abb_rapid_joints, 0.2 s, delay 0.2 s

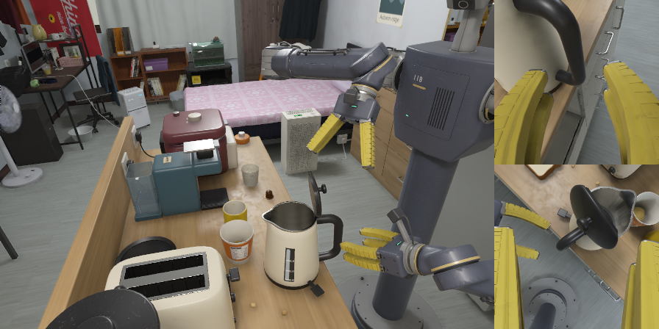R joints 98 11 -80 116 -147 110 42, 531 107 339, 52 25 -82, 44 -90 0, 110. L joints 27 54 -32 113 -93 65 -68, 515 190 130, 17 -88 -45, -98 -19 0, 56. Camera 975 605 723, -33 -79 -52, -91 41 -5
T_ROB_R: MoveAbsJ [98.4,10.5,-79.5,115.7,-147.4,110.3,42.5], vmax, fine, tool0;
T_ROB_R: g_MoveTo 110.1;
T_ROB_L: MoveAbsJ [27.0,53.7,-31.9,113.3,-92.7,65.3,-68.0], vmax, fine, tool0;
T_ROB_L: g_MoveTo 56.1;

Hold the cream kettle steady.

T_ROB_R: MoveAbsJ [98.5,9.9,-79.6,114.4,-146.7,110.3,41.8], vmax, fine, tool0;
T_ROB_R: g_MoveTo 70.1;
T_ROB_L: MoveAbsJ [27.1,53.2,-32.4,113.3,-93.6,64.9,-67.4], vmax, fine, tool0;
T_ROB_L: g_MoveTo 55.4;
